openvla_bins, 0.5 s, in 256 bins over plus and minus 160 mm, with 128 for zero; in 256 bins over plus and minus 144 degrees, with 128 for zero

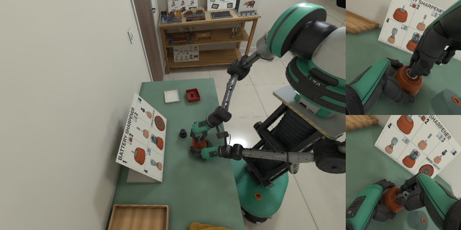R 144 132 890, 10 64 76, -99 0 12, 11, tips 15 32 125, 23 57 126, 7 59 126, -10 42 56, -22 42 51. L 153 177 931, -32 -17 93, 88 -41 23, 79, tips 16 2 124, 24 -91 126, 6 -93 126, -10 -43 56, -22 -41 51. Base. Camera 860, -10 -64 -76

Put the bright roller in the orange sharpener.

129 130 131 128 128 128 27 128 116 131 129 132 129 129 135 131 128 128 128 128 128 128 128 128 128 128 128 128 172 128 128 128 128 128 128 128 128 128 128 128 128 128 128 128 128 128 128
